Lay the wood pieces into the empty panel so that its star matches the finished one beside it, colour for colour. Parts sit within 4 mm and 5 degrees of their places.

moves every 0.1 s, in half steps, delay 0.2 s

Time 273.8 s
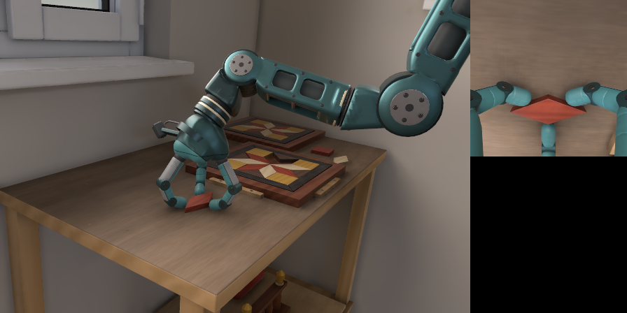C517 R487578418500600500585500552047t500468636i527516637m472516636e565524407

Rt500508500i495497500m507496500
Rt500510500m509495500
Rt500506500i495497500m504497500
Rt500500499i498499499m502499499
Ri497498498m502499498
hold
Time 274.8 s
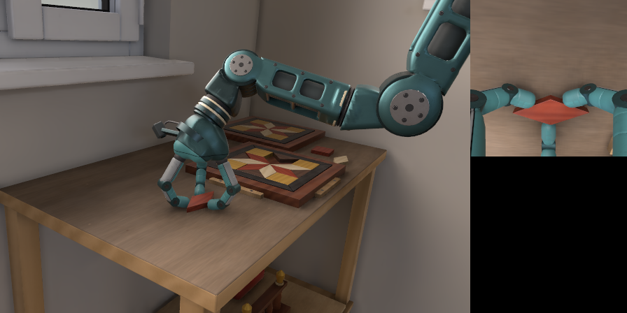C517 R487578418500600500585500552039t500473636i524514637m476514637e565524407

R500496500
R500490500
R501480502
R506470508500502500500
R525464534500508500500
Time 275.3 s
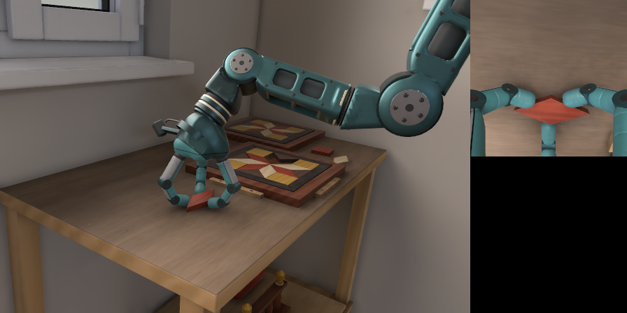C517 R487577418500600500585500552038t500473636i524514637m476514637e565524407

R550462563501512498500
R574470590501518498500
R584478604500522500500
R591488610500524500500
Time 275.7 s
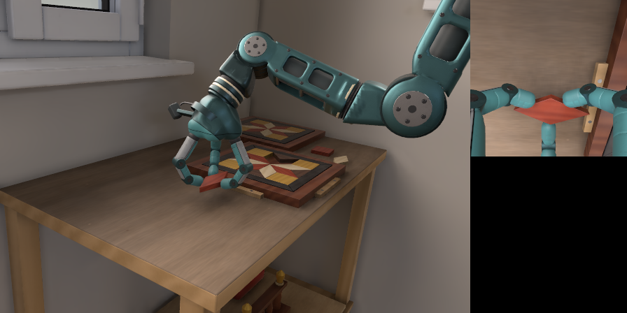C517 R494569427500600500588500547038t500473636i524514637m476514637e567524408

R588492611501526498500
R590498612501528498500
R588502611501528498500
R585508608502528499500
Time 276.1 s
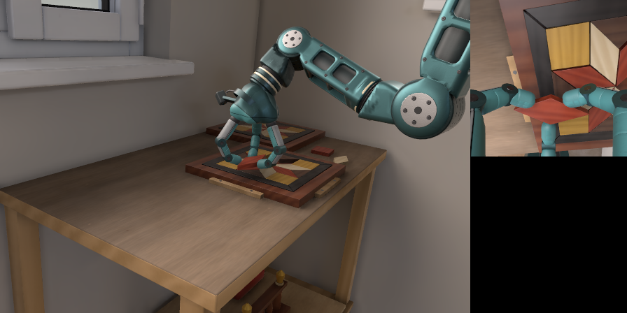C517 R512567450499600499595501531038t500473636i524514637m476514637e574525410

R577512600502524499500
R556516571501518498500
R533516543501510498500
R513512518
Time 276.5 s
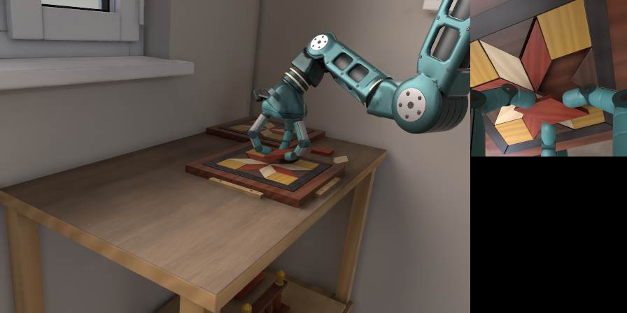C517 R529568471499600499599501513038t500473636i524514637m476514637e577525416

hold
hold
hold
R499502498500496506500
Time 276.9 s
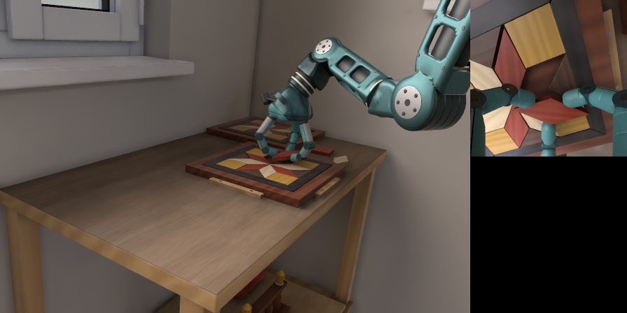C517 R531570474500600500600500510038t500473636i524514637m476514637e577524418

R497502495501494511500
R497502495499494510500
R499502498
R499506502500500500500
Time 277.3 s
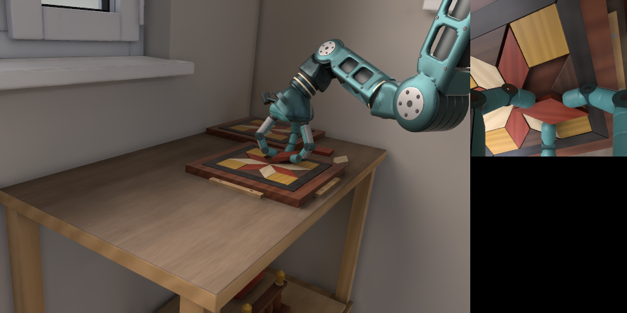C517 R531571474495600500599505513038t500473636i524514637m476514637e578525417

R499508502
R500508500
R500506500
R500504500
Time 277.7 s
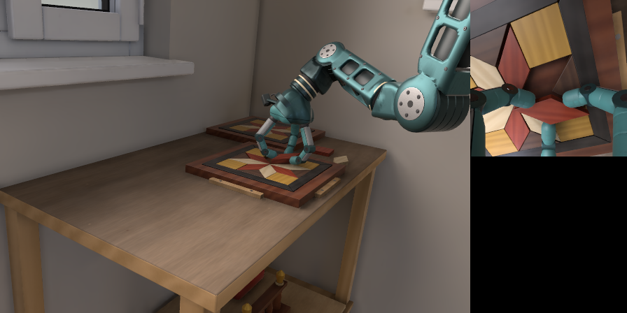C517 R531572474494600500599506513038t500473636i524514637m476514637e578525417

R500502500
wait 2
R500500500499500502500
R501500498499500504500
R501500498499500504500
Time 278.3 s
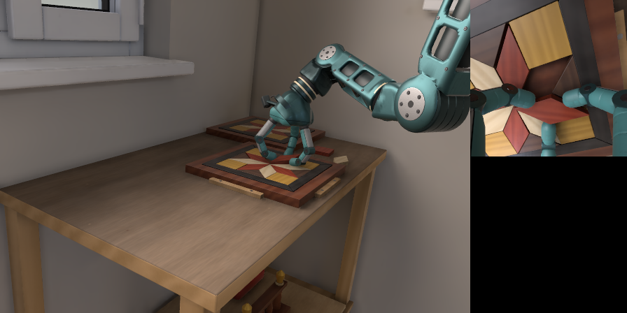C517 R531573474494600500599506513038t500473636i524514637m476514637e578525417

hold
hold
R499500502499498502500
hold
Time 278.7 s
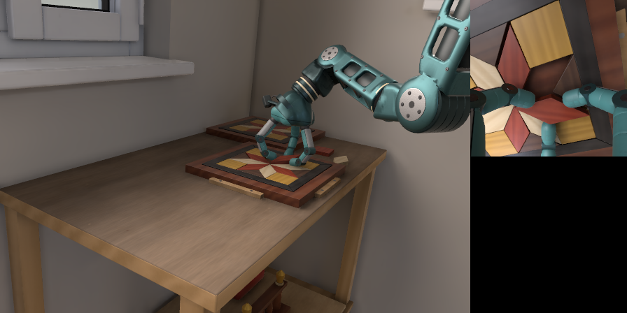C517 R531573473492600499599508513038t500473636i524514637m476514637e579525416

hold
R500498500499500502500
hold
R500500500
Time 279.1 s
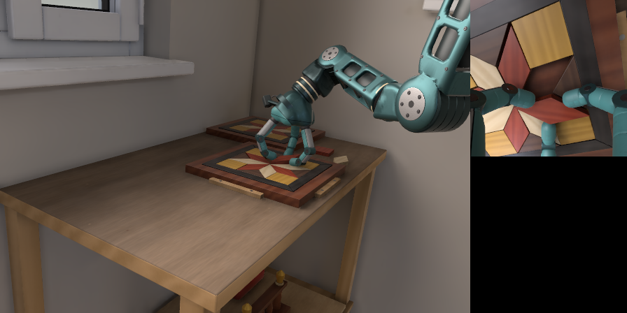C517 R531573474492600499599509514038t500473636i524514637m476514637e579525417

hold
Rt500499500i499500499m501499499
Rt500497500i502501499m498501499
Rt500495501i504502500m497502500
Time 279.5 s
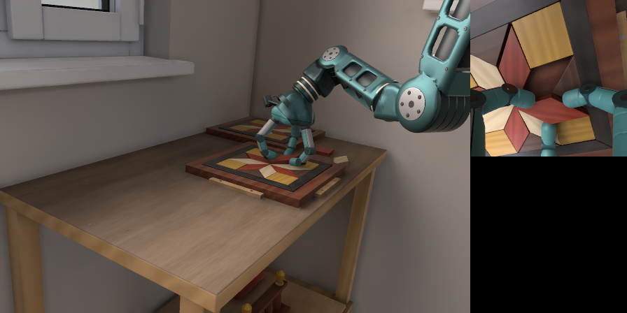C517 R531572474491600498599509514038t500473636i524514637m476514637e579525417

Rt500496500i504502500m497502500
hold
hold
hold
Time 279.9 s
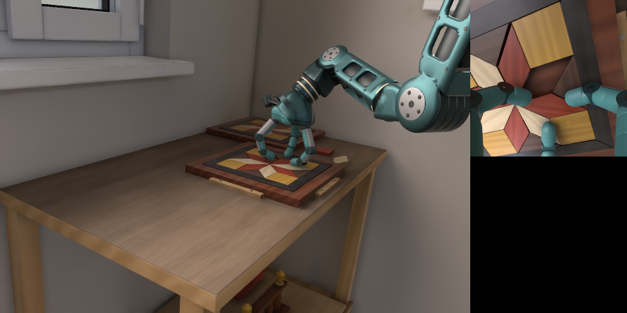C517 R530572474491600498599509514046t500469637i527516636m473516636e579525417

R500494500
R500488500
R500480500
R495476496498506499500
R478468491494522498500
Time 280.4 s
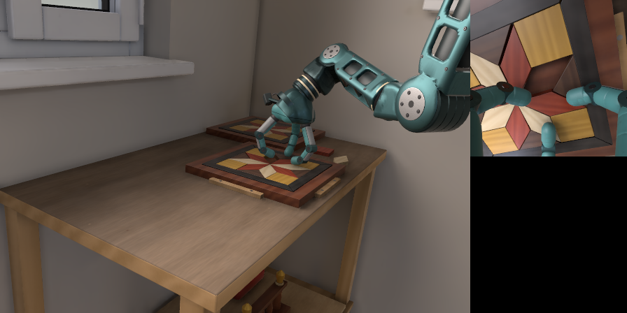C517 R531571474491600498599509514048t500468636i528516636m472516636e579525417

R457468483492540498500
R442488477491554495500
R439514474489556495500
R455528483492542498500
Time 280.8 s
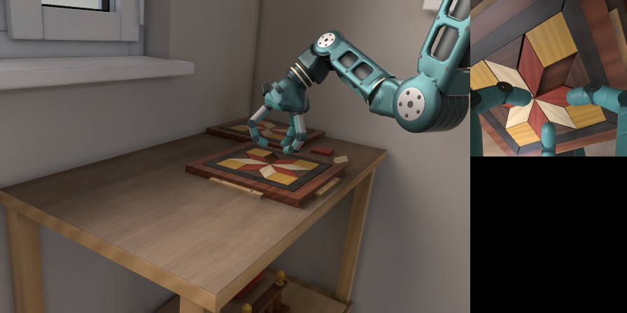C517 R525565471492600496599508494048t500468636i528516636m472516636e578525416

R478530491496522499500
R495520496
hold
hold
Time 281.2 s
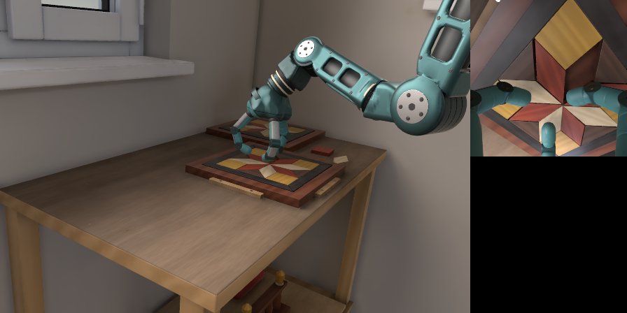C517 R517570468493600493595505469048t500468636i528516636m472516636e576525414

R500500500
hold
R500508500
R501514502
